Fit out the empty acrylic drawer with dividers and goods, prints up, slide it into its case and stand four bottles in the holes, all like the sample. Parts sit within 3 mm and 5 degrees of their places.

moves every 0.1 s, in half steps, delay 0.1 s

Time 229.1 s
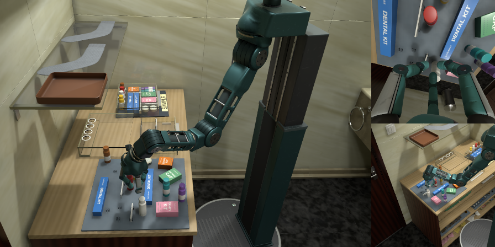C535 R460726462501600502599500489022t500481652i516509652m483510653e526685500

R494562481497482502500
R498544497497490502500
R500524500
hold
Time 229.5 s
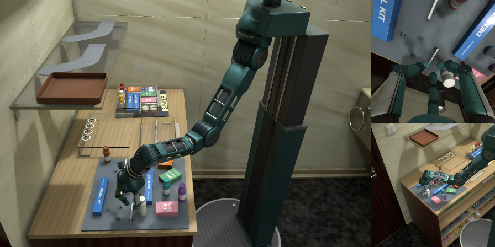C535 R458737455500600500600500504022t500481652i516509652m483510653e526684498

R498502501500500500500
hold
hold
R498510501
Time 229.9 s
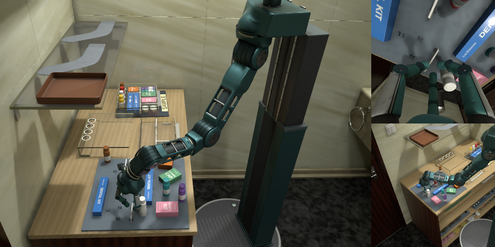C535 R458738455500600500600500505022t500481652i516509652m483510653e526684498

R497526502
R496536500
R497536499
R500530500
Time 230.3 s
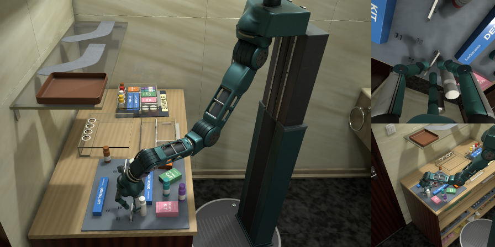C535 R457743455500600500600500505022t500481652i516509652m483510653e525684498

R501522502
R500512500
R500504500
hold
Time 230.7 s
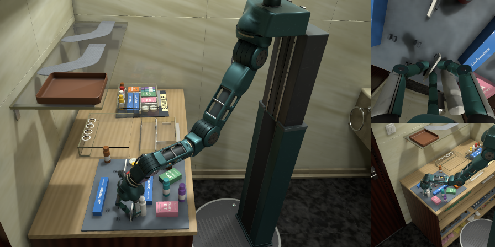C535 R457748455500600500600500505022t500481652i516509652m483510653e525684498

Rt500501500m501499500
R500500500500498500500t500505500i496498500m505497500
hold
Rt500505500i496498500m505497500
Rt500505500i496498500m505497500
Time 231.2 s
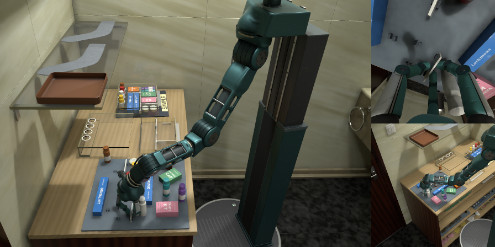C535 R457748455500600500600500506015t500485653i514508652m487508653e525684498

Rt500505500i496498500m505497500
Rt500501500i496498500m501499499
Ri495497500
Rt500500499i495497500
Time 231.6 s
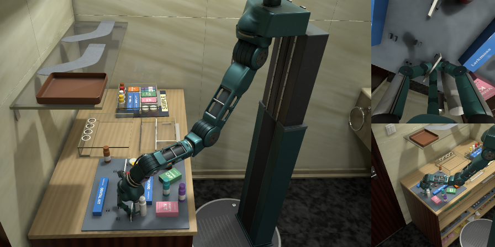C535 R457748455500600500600500506008t500488653i511506653m490506654e525684498

Ri494497499
Rt500506497i494496496m506497497
R500500500t500512495i487492491m513493493
Rt500518491i481489485m519489488
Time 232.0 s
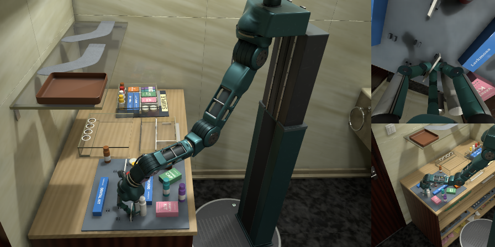C535 R457748455500600500600500506005t500487653i508504653m491505652e525684498

Rt500518490i481489485
Ri481489486m517490488
hold
Rt500517491
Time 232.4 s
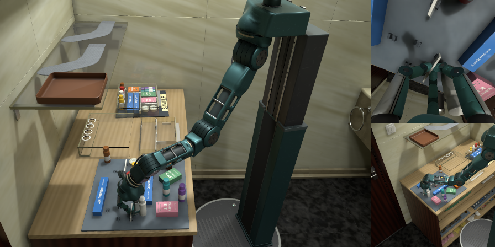C535 R457748455500600500600500506001t500488652i506504652m494504651e525684498

hold
R500492500
R500478500
R499452503
R500426509
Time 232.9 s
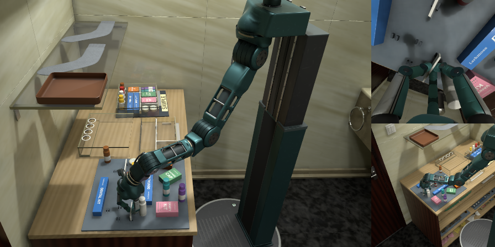C535 R457745455500600500600500506001t500488653i506503652m494504651e525684498

R501406531500508500500
R503400560500518500500
R503424592502528499500
R504458619502532499500
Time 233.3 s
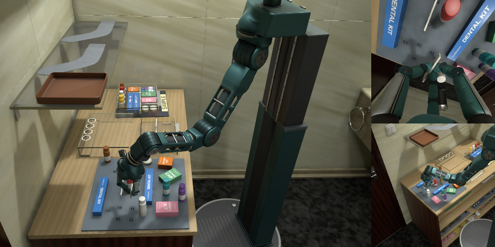C535 R457726464499600499600501497000t500488653i506503652m494504651e526686501

R504486635502536499500
R503496638502540499500
R505500637502544499500
R505502637502546499500
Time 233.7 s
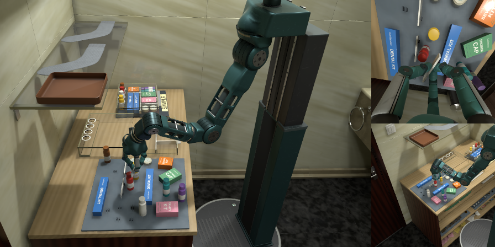C535 R458722491499600500596500471000t500488653i506503652m494504651e529690512

R504502635502546499500
R504500635502546499500
R504500635502548499500
R504500635500548500500
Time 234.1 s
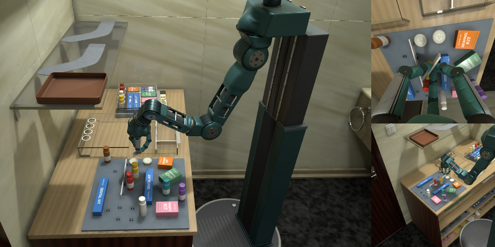C535 R459722520500600500581500441000t500488653i506503652m494504651e531693521

R503500638500548500500
R504500635502548499500
R503500633503546501500
R503500633503544501500
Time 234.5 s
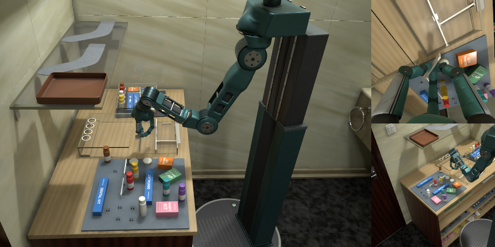C535 R459722548500600499555499416000t500488653i506503652m494504651e529693530

R504500635502544499500
R504500635502542499500
R505512632503538501500
R504530626503534501500
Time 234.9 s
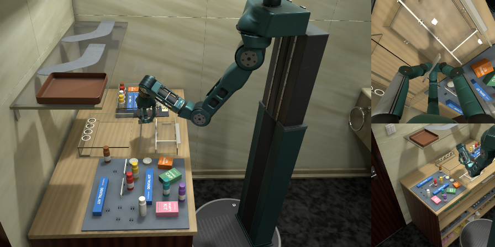C535 R460723577500600500527499404000t500488653i506503652m494504651e524690541

R503550597502528499500
R502564556502522499500
R499558523503514501500
R498540505
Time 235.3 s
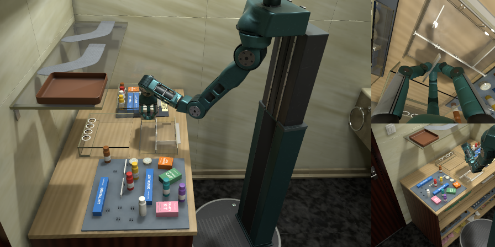C535 R461734594501600500508499400000t500488653i506503652m494504651e521686549

R500520500501502502500
hold
hold
hold
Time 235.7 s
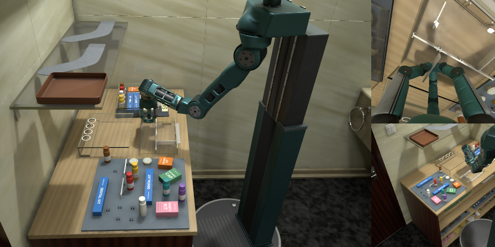C535 R460737595500600500506500400000t500488653i506503652m494504651e521686550

R499500498
Re499494498
Re502484499
R500502500e502474499
